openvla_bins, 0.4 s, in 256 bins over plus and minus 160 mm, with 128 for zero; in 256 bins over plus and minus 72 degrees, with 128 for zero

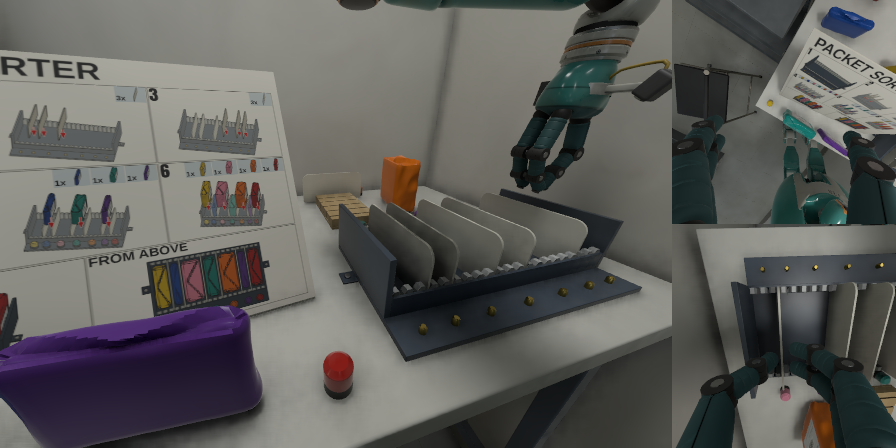R 310 -68 343, -5 91 42, -96 7 -28, 11, tips 0 -15 145, 12 14 147, -12 13 146. L -404 -172 4, 0 91 41, 71 -29 65, 126, tips 0 75 145, 12 -74 147, -12 -74 147. Base. Head -45 24. Camera 202, 0 -91 -41

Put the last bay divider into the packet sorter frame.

128 128 128 128 128 128 23 128 128 128 128 128 128 128 128 128 128 128 128 128 128 128 255 128 128 128 128 128 128 128 128 128 165 138 116 128 128
